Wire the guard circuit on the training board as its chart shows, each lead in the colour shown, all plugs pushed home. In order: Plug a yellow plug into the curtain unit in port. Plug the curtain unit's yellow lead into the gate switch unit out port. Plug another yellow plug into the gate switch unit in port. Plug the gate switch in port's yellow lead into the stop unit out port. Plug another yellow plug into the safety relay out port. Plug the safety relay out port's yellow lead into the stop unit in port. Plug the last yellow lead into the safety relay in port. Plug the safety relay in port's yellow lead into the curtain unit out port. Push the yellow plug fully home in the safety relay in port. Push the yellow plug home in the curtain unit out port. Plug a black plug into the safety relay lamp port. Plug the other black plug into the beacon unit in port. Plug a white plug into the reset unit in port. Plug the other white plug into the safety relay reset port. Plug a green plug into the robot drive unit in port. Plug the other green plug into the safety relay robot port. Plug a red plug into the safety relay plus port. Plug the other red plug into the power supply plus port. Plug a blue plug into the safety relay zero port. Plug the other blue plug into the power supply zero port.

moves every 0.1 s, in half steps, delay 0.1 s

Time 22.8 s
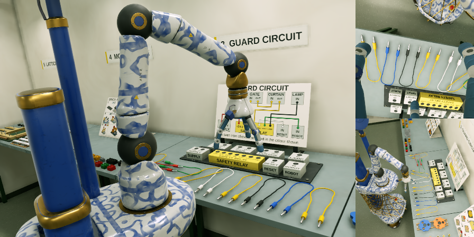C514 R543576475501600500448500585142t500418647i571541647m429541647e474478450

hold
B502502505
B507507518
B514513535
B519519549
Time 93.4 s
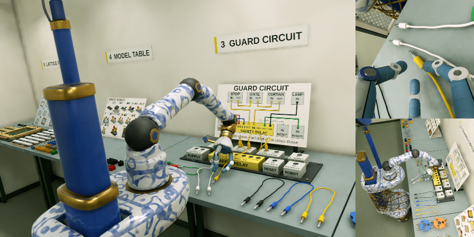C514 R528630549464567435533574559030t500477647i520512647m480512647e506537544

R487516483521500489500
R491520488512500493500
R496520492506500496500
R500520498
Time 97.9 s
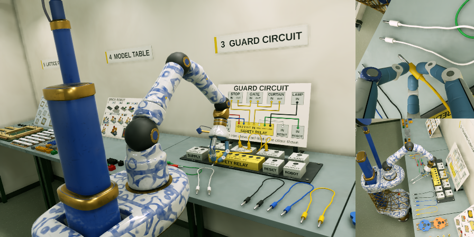C514 R528617552478588459543547577014t500481646i513504645m488504645e497513535

R512406547521500487500
R512406545521502487500
R512406545521502489500
R514406547521500489500
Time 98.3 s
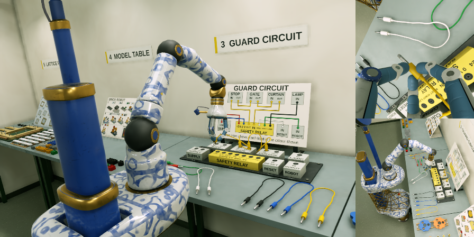C514 R531596563486596474547529583014t500481646i513504645m488504645e491501527

R514408549521500487500
R515416553521500487500
R517426561523500489500
R520440573523500489500
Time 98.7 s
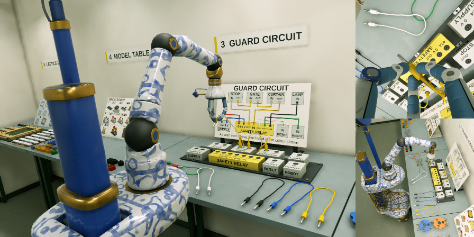C514 R534575577496600493549508587014t500481646i513504645m488504645e487494520

R524452583523500487500
R526462589523500485500
R527468593525500485500
R527472597525500487500
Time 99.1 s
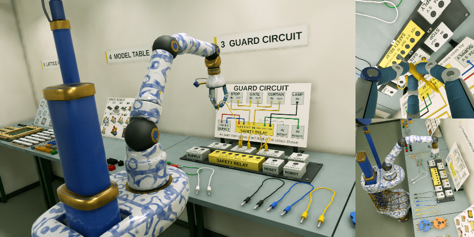C514 R540565596506599510549488586014t500481646i513504645m488504645e488498525

R529474597525500487500
R528482591523500487500
R526492583521500487500
R521518567516500491500
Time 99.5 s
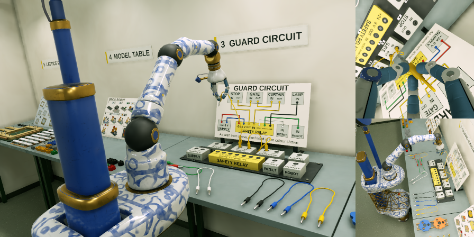C514 R546561616515595526547470583014t500481646i513504645m487503645e492507533

R514544547508500496500
R509570528502502500500
R505590514496500502500
R504600506492500504500
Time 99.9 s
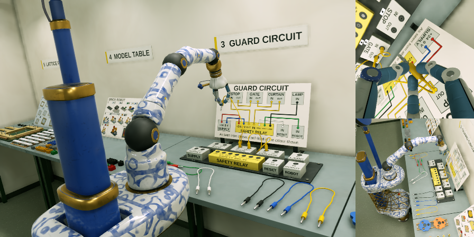C514 R548572623516595527548468582014t500481646i513504645m487503645e494513537

R502604502492500504500
R500602500494500502500
R500592498
R500576496504500498500
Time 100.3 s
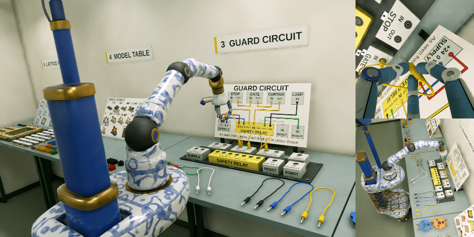C514 R548595624514597522548474584014t500481646i513504645m487503645e496522542

R498560492512500493500e486480495
R495544488521500489500e475456483
R493530486527500485500e479448475
R493524486531500480500
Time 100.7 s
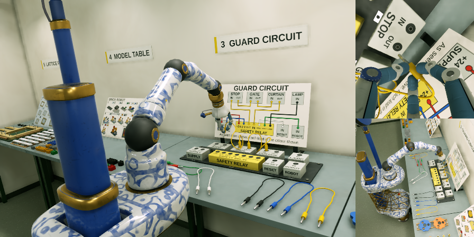C514 R548608623521591535546459579014t500481646i513504645m488503645e493516540

R493520488529500483500
R496510492517500489500
R498502496508500496500
hold
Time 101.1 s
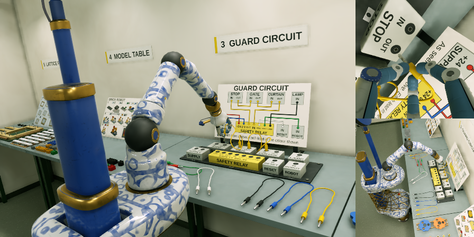C514 R547610621528583548542445572014t500481646i513504645m488503645e493512537

hold
R502512502
R504526502
R504524502
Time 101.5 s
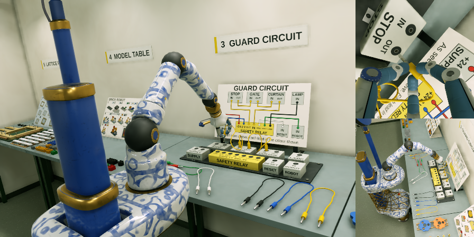C514 R548613622528583548542444572014t500481646i513504645m488503645e494513537

R502514500
R500510500
R498508500
R496504496
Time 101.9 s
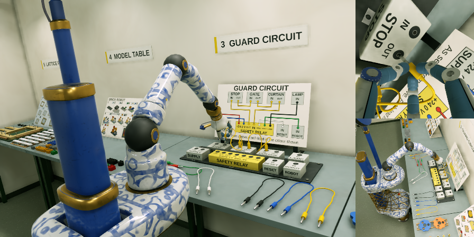C514 R548616622528583548542444572014t500481646i513504645m488503645e495514538

R494500492
R496500490
R494502490
R494504490
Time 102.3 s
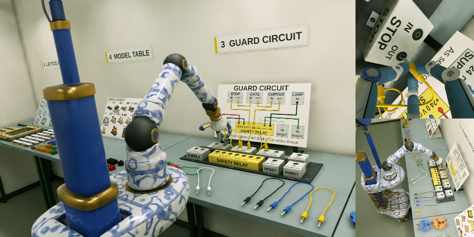C514 R547616620528583548542444572014t500481646i513504645m488503645e495514537

R494504492
hold
hold
hold
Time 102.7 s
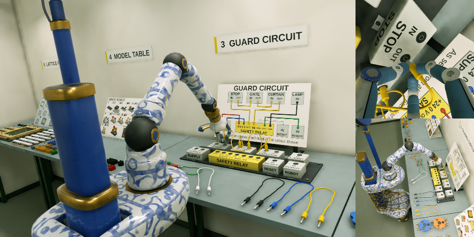C514 R546617619528583548542444572014t500481646i513504645m488504645e494513537

hold
Ri496499498m504499498
Ri499500500m501500500
Rt500499500i501500500m499500500
Rt500501500m499501500
hold
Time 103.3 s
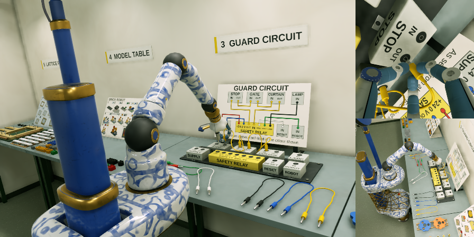C514 R546617619528583548542444572015t500481646i514504646m487504646e494513537

hold
R500494500494500504500t500501500i499501500
R502484502481500511500m501500500
R502480506471498515500
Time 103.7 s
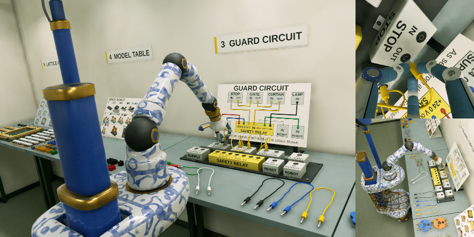C514 R546616619525587543544451575015t500483646i514505646m486504646e493514538

R502480508469500518500
R504482506469500520500
R504486506467500520500t500499500i502502500m497503500
R502492506473500515500t500499501i503503501m497504501
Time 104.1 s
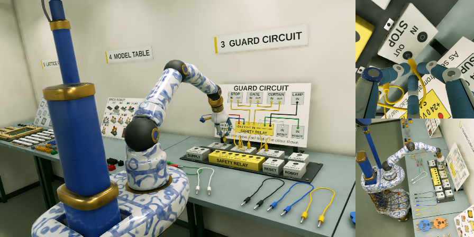C514 R546612620512597521548476584015t500483646i514505646m487504645e496524544

Rt500498501i503503501m496506501
R502500498496500502500i502503501m497505502
R502498498m497504501
Rm498503501
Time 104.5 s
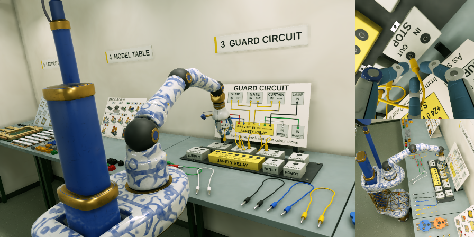C514 R546612620509599514549483586022t500481647i517509647m483510647e497529545

hold
R500500500
Rt500505500i496498500m504497500
Ri495498500m505496500
R500500502t500505500i495498500m505496499
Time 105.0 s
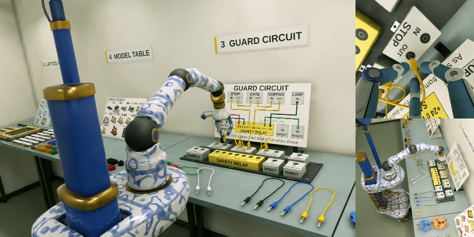C514 R546612620509599514549483586020t500483647i515508647m484510647e497529545

Rt500505500i495497500m506497499
R500500498t500505498i494496497m507496497
R498500494t500501500i499499500m501500500
R496502494t500503499i496498498m503498499
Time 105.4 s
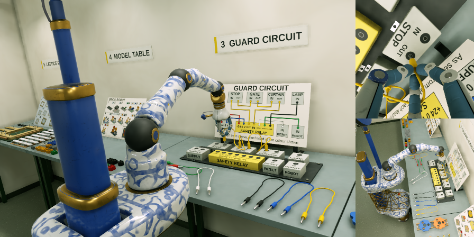C514 R546612619509599514549483586006t500490646i509505646m490505646e497529545

R496506494t500508497i489494494m509495495
R496512496t500512494i484491490m515491491
R498518496t500497501i501502501m500501501
R500522498500500502500t500496502i502502502
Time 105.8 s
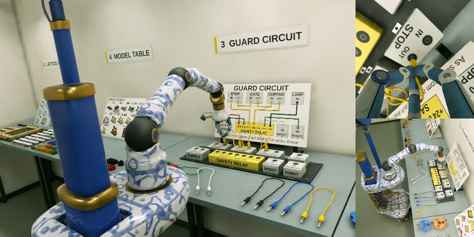C514 R545613619509599515549483585002t500492645i508504645m491504645e497528545

R500528500t500495502i502503502m499502502
R500526500500500500500
R498526498t500499501m500500501
R498528500t500501500
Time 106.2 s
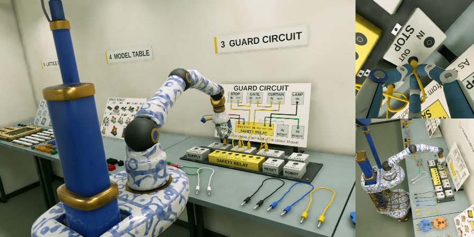C514 R546616619509598516549482585007t500488647i510506646m491506646e497529545

R498526500
Ri500500501
Rm500499501
Ri500499501
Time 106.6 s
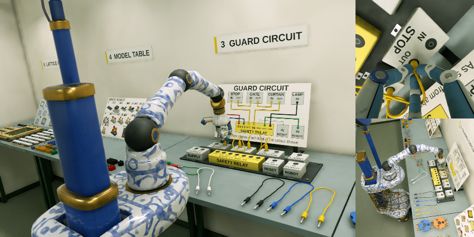C514 R546619619509598515549482585007t500489647i509506647m490506647e497530546

Rt500496500i505502501m496501501
R500506500t500490500i511505500m490505500
R500504500t500489500i514507500m487507500
R500500500i509505499m487507500
R500494498i503502500m491505500
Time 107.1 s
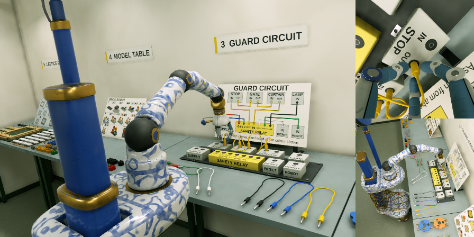C514 R545619619508599515549483585028t500479647i520511647m481511647e497530546

R500492500i499500500
R494482500
R482460497498500502500m499500500
R464444494494502504500m501499500
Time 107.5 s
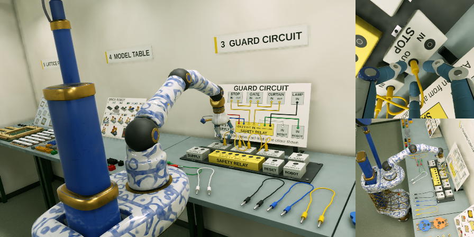C514 R544616619508599515549483585034t500477647i520512647m475514647e497529546

R442454493490502506500m503499500
R424470492486504507500m505498500
R409482490484504509500
R399488489485504511500
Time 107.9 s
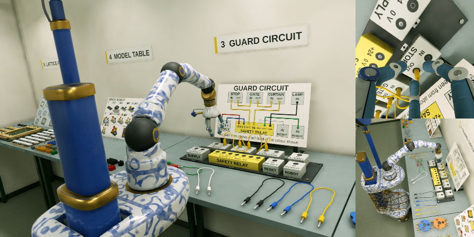C514 R528607616503600506552493585031t500477647i520512647m479512647e488520545

R395494487483504511500
R395498487483504511500
R395504487483504511500m501500500
R397508487481504513500
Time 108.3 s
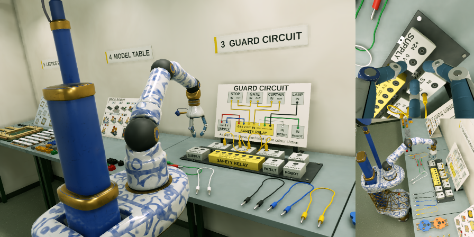C514 R505607613496600494555507583030t500477647i520512647m480512647e479517546

R397514487481504513500
R397522489481504515500
R399526487479504515500
R401528489479504515500
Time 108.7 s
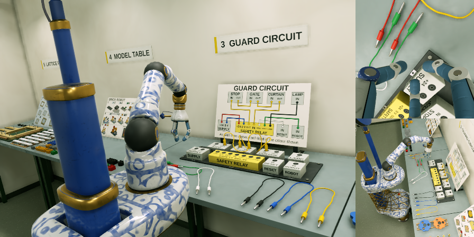C514 R485610610487597482555523580030t500477647i520512647m480512647e474520548

R399530489481504515500
R401530489481504515500
R399528487481502515500
R401528487481502515500
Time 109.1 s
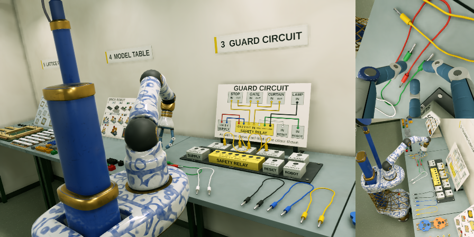C514 R463616607476592468554540574030t500477647i520512647m480512647e468527553

R403528489483504515500
R407530488483504513500
R413530488485504513500
R419532490489504513500
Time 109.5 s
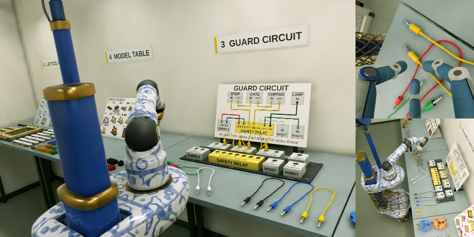C514 R441623604467584456551555566030t500477647i520512647m480512647e462537557

R428530491490502510500
R442526493492502506500
R470514495496502504500
hold
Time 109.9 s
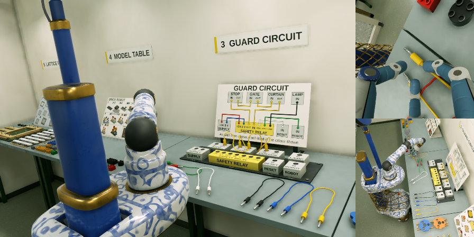C514 R427629602461578451548562561030t500477647i520512647m480512647e457547559

hold
hold
R489514488500498500500
R481526477
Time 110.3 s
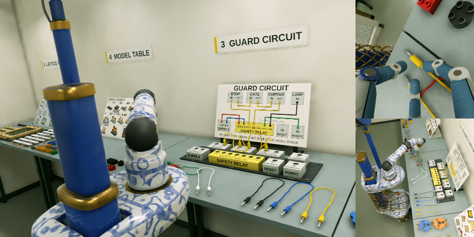C514 R426630602461578451548563561030t500477647i520512647m480512647e457547559

R483530481500498500500
R491526488500498500500
R498524494
R498518498
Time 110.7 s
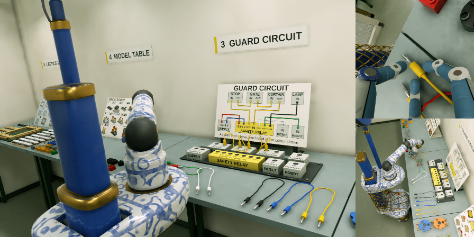C514 R423635599461578450547563562030t500477647i520511647m481511646e455548559

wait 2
R500508498i501505502m499505502
Ri502506502m499506502
Rt500504500i499504502m501504502
R498504498t500506500i497502502m503502502
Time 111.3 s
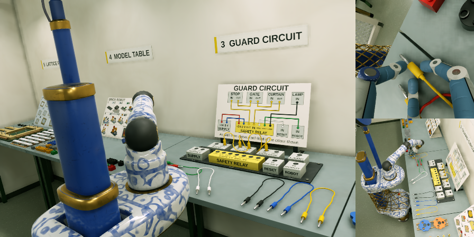C514 R423636599461578450547563562026t500477647i519508645m481507645e455549559

R498502498m504501501
Rt500506500i496501501m505501501
Rt500506499i495500500m505500500
Rt500506499i495500500m505500500
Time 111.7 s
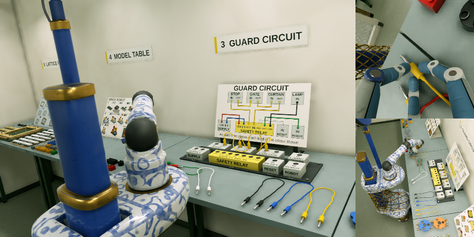C514 R423636599461578450547563562016t500485647i515506646m486506646e455549559

Rt500505500i500502500m500502500
Rt500501499i497500499m503500499
Rt500504497i492498496m508497496
hold
Rt500505498i492497496
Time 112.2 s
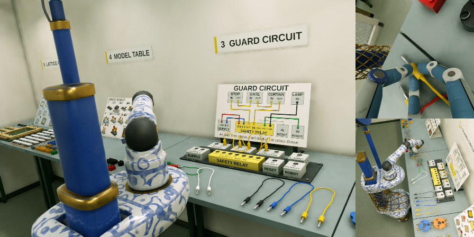C514 R423636599461578450547563562011t500488646i513506646m487506646e455549559

Ri491497496m509497496
Rt500506498i490496496m510496496
Rt500506497i489495495m511496495
hold
Rt500497499m511496494
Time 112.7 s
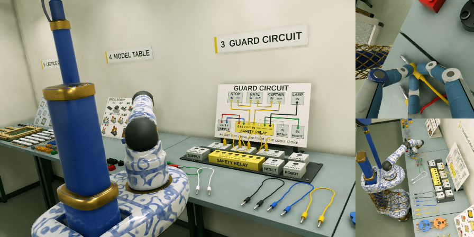C514 R423636599461578450547563562009t500489646i513505646m488505646e455549559

Ri492497496m508497496
Rt500497500i492498497
Rt500496500m508499497
Rt500495500
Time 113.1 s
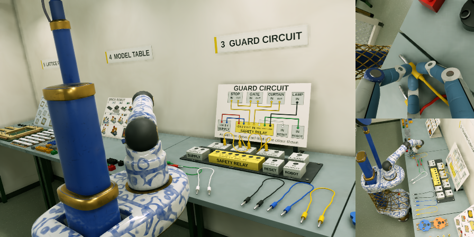C514 R423636599461578450547563562011t500486645i513504646m488504646e455549559

Rt500496501
hold
hold
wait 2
R504484496500498498500e490484496
